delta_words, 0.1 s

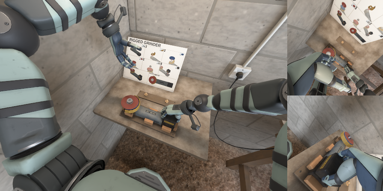R 137 530 273, 1 100 0, -92 1 38, 63, tips 12 2 104, 18 81 107, 4 74 106, -10 77 103. L -37 264 425, 84 44 -32, 41 -90 -15, 80, tips 13 7 104, 17 -86 105, 4 -86 105, -10 -86 102. Base. Head 21 51. Camera 621, 0 78 63, 100 0 0

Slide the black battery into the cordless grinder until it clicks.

R down 5 tipaway 0 close 15t509565469i499475501m500485498r500492500 L right 0 open 1t501501500i500500500m500499500r500500500 B500500500
